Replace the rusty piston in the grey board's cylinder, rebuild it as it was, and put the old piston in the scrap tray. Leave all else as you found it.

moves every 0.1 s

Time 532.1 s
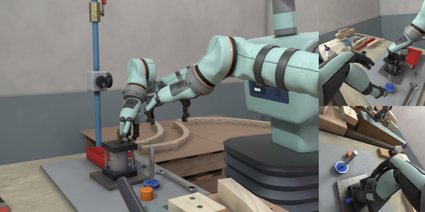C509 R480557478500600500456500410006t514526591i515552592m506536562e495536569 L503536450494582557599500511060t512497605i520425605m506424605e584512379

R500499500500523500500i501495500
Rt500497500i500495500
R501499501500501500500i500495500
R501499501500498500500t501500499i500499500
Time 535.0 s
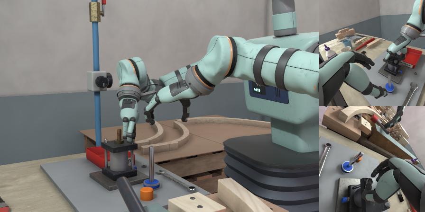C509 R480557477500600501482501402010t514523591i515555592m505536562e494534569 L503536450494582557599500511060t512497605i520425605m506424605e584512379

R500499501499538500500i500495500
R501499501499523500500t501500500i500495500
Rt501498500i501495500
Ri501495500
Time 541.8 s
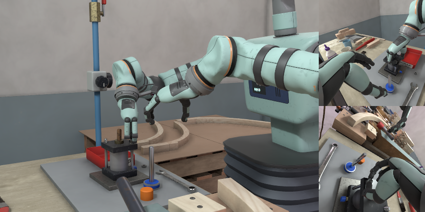C509 R480557477500600500512500401003t515526590i519546591m506537558e493531568 L503536450494582557599500511060t512497605i520425605m506424605e584512379

R501499499500458500500t501509496m500500497
R502499499500462500500
R502499499500468500500
R501498499500481500500m500500498
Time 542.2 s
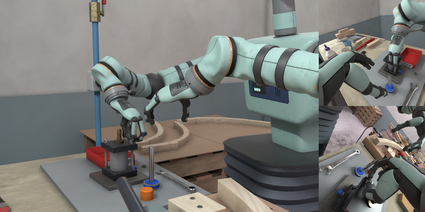C509 R480557477500600500563500423003t515526590i520546591m506537555e492528558 L503536450494582557599500511060t512497605i520425605m506424605e584512379

R501496499
R501494500
R501492500t501510495i497492495m500501498
R501491500t501511495i497490495
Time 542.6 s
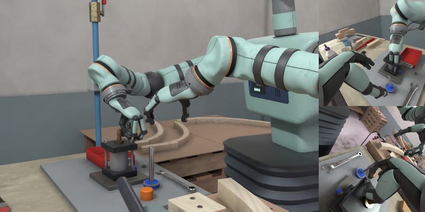C509 R480556477500600500568500426000t515527590i519543590m506537554e492526557 L502536450494582557599500511060t512497605i520425605m506424605e584512379

R502490500
Rt500506498
R501497502t500507498i500495498
R500499502500499500500t501508497i500494497
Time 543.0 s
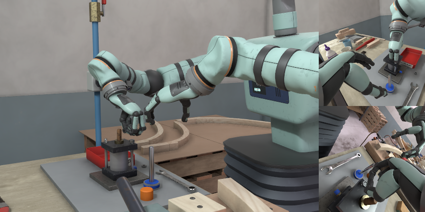C509 R480553476500600500568500426000t515532589i518540589m506538552e492525557 L503536449494582557599500511060t512497605i520425605m506424605e584512379

Rt501508497
R501498501t501509496
R501498501
Rt501506497i501496497m500500501
Rt500498500i499506500m500500503
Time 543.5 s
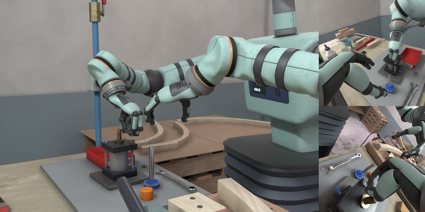C509 R480553476500600500568500427000t514533590i516541590m506538553e492525556 L503536449494582557599500511060t512497605i520425605m506424605e584512379

Rt500491501i498514501m500499508
Rt500489501i498515501m500499505
hold
Rt500496500m499500504
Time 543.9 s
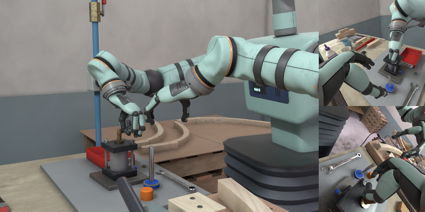C509 R480553476500600500568500427010t514524590i515555591m506537559e492525556 L503536449494582557599500511060t512497605i520425605m506424605e584512379

hold
hold
R501501501t500501500i500499500
R501505501
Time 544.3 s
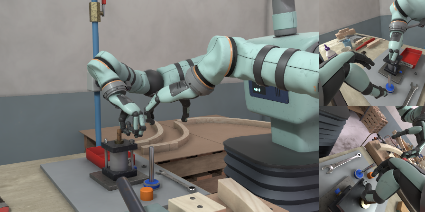C509 R480554476500600500568500427011t514523590i514557591m505536562e492525556 L503536449494582557599500511060t512497605i520425605m506424605e584512379

R501507501
R501506501
R501504502
hold
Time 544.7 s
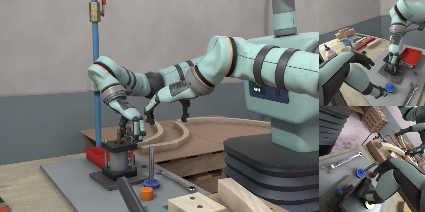C509 R480557476500600500568500427010t514523590i514556591m505536562e492527556 L503536449494582557599500511060t512497605i520425605m506424605e584512379

hold
R501498501500514500500
R501497501500528500500
R500497502500536500500
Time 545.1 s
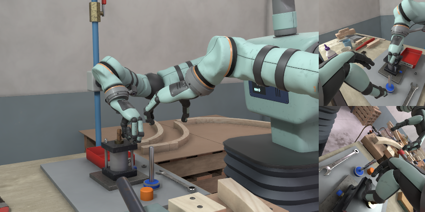C509 R480557476500600500557500418011t514523590i514556591m505536562e492528561 L503536449494582557599500511060t512497605i520425605m506424605e584512379

R501498502500540500500t500499500i500498500
R501499501500537500500i500495500
R501500501499531500500
R500499501499519500500i501495500
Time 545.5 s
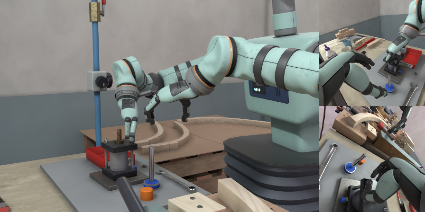C509 R480557477500600500499500400010t514522590i515553592m505536562e492529570 L503536450494582557599500511060t512497605i520425605m506424605e584512379

Ri501495500
R501499501i500495500
R501499501500498500500i500495500
R502498500500487500500i500495500e501504493
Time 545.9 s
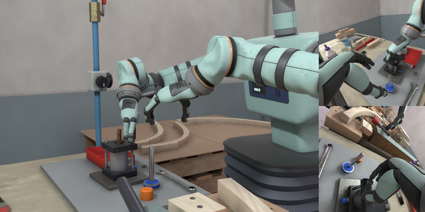C509 R480557477500600500495500400007t514522590i515548592m505536562e492529571 L503536449494582557599500511060t512497605i520425605m506424605e584512379

R502498500500475500500t500501500i500499499
R501499501500470500500t501504499i501497498m500500499
R501498501500471500500t501506498i501496497m500500498
R501498501500482500500t500504499i500499499
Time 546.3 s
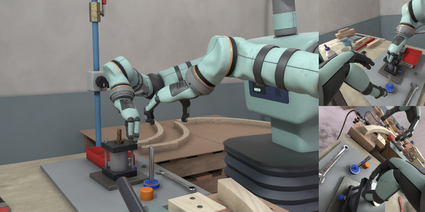C509 R480557477500600500535500406005t516524591i516547592m505536561e492529565 L503536450494582557599500511060t512497605i520425605m506424605e584512379

Rt499501499i499505499m501500500
R501499500500499500500t499499500i499508500m500500502
Ri499509500
Rt498499500i499505501
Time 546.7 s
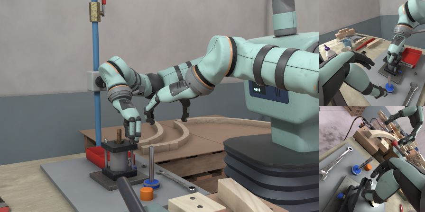C509 R480557477500600500540500408009t516523591i515554592m505536562e492528564 L503536450494582557599500511060t512497605i520425605m506424605e584512379

Ri500502500
hold
hold
R500498501500513500500t499500499
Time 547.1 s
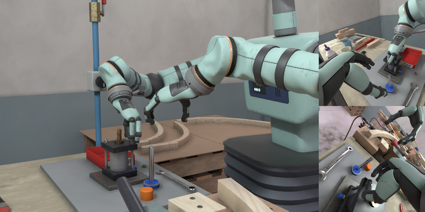C509 R480557476500600500537500407011t514523591i515556592m505536562e492528564 L503536450494582557599500511060t512497605i520425605m506424605e584512379

R500498501500526500500i500497500
R500499502500531500500i500495500
R500499502500529500500e501502511
R500499502500517500500t501500501i501495500
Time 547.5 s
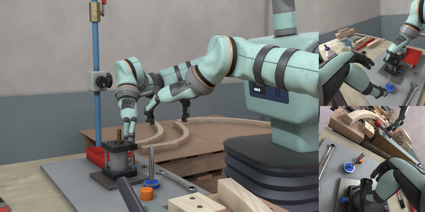C509 R480557477500600500496500400009t514523590i515552592m505536562e492528570 L503536450494582557599500511060t512497605i520425605m506424605e584512379

Ri501495500
R500499501500501500500i501495500
R501499500500498500500i500495500
R501499501500487501500t500501499i500499499
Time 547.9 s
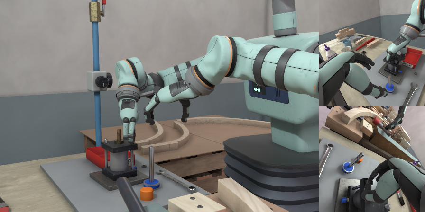C509 R480557477500600501498501400007t515523591i516547592m505536562e492529570 L503536449494582557599500511060t512497605i520425605m506424605e584512379

R501498501499475501500t500504498i500498498m500500499
R502498501499470500500t500507497i501495496m500500497
R501498501500471500500t500507498i501494497m500500498
R501498500500482500500t500504498i500498498
